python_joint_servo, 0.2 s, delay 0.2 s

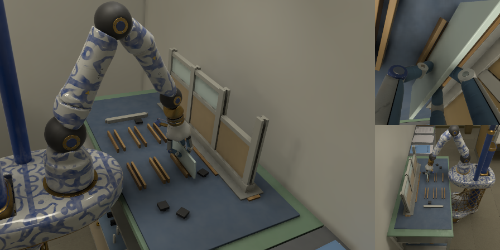R joints -6 20 1 129 -7 15 14, 472 42 76, 28 0 -96, 96 0 28, 1, tips 0 -15 145, 5 3 145, -5 2 146. Torso joints 584. Base. Camera -46 -853 818, 43 74 -51, 89 -46 9
arm.servo_j([-0.110, 0.349, 0.010, 2.260, -0.128, 0.256, 0.236])
arm.gripper.move(0.001)
arm.move_thumb(0.000, -0.015, 0.145)
arm.move_index(0.005, 0.003, 0.145)
arm.move_middle(-0.005, 0.002, 0.146)
torso.move(0.584)
base.move(0.000, 0.000, 0.000)

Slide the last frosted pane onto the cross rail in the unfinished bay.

arm.servo_j([-0.027, 0.208, 0.061, 2.122, -0.062, 0.539, 0.133])
arm.gripper.move(0.038)
arm.move_thumb(0.000, 0.014, 0.126)
arm.move_index(-0.028, -0.016, 0.110)
arm.move_middle(0.028, -0.016, 0.110)
